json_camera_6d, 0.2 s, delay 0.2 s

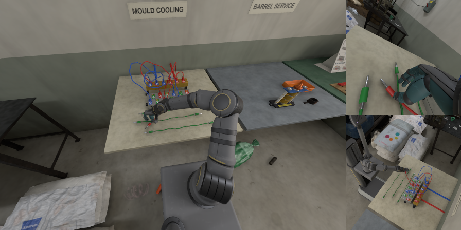R -157 36 770, -8 66 75, -87 -42 27, 21, tips 13 22 105, 20 56 105, 5 56 105. Base. Head -9 52. Camera 674, 0 -62 -78
{"arm": {"position": [-0.157, 0.036, 0.770], "rotation": [-0.487, 0.628, -0.607, -0.869, -0.416, 0.267], "gripper": 0.021, "thumb": [0.013, 0.022, 0.105], "index": [0.020, 0.056, 0.105], "middle": [0.005, 0.056, 0.105]}, "base": [0.000, 0.000, 0.000], "head": [-0.149, 0.899]}

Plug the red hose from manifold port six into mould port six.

{"arm": {"position": [-0.160, 0.063, 0.802], "rotation": [-0.462, 0.636, -0.618, -0.884, -0.388, 0.261], "gripper": 0.022, "thumb": [0.013, 0.022, 0.105], "index": [0.020, 0.057, 0.105], "middle": [0.006, 0.057, 0.105]}, "base": [0.000, 0.000, 0.000], "head": [-0.149, 0.899]}
